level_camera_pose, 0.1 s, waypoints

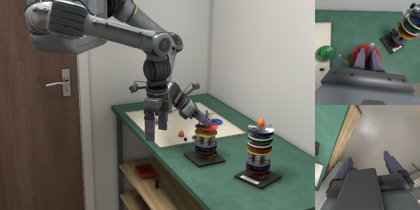R 0 584 1405, 0 100 0, -38 0 -92, 94. L 207 717 1839, 76 64 6, 8 0 -100, 19. Base. Camera 893, 0 33 94, 100 0 0
R500646601500600500462500408094 L552679710576564506508500400019 B500500500

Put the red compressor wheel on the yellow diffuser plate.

L552682710576565506508500400034
